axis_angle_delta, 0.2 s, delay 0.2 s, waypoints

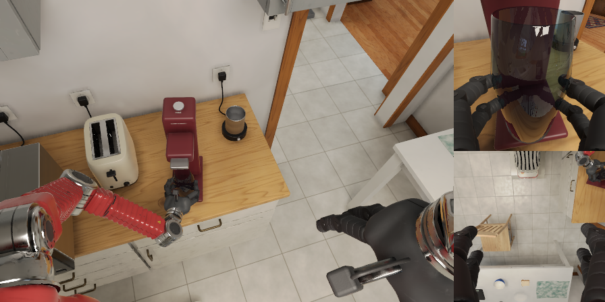R 471 14 1619, 0 0 -100, 0 100 0, 126, tips 18 -74 147, 18 74 147, -18 74 147, -18 -74 147. L 324 556 888, 39 85 -36, 91 -42 0, 71, tips 18 44 147, 18 -43 146, -18 -42 146, -18 44 146. Camera 290 5 1986, 18 50 -84, 95 -30 3

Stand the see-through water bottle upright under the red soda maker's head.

right position: 0.0 0.0 -0.1
left position: 0.9 2.2 -0.6; rotation: -0.92 0.25 0.30 0.1; gripper: 7.0; thumb: 0.0 0.1 0.0; index: 0.0 -0.1 0.1; middle: 0.0 -0.1 0.1; ring: 0.0 0.1 0.1
